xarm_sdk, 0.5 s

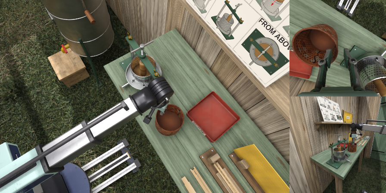R 794 -7 135, 0 0 -100, -51 86 0, 32. Base. Camera 617 -218 1003, 17 32 -93, 86 -52 -2
arm.set_servo_cartesian([793.7, -7.2, 134.6, 179.8, -0.1, -149.6])
arm.set_gripper_position(281)
base.move(0.0, 0.0, 0.0)

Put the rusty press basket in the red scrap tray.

arm.set_servo_cartesian([793.5, -8.0, 87.5, 179.8, -0.2, -149.6])
base.move(0.1, 0.0, 0.0)
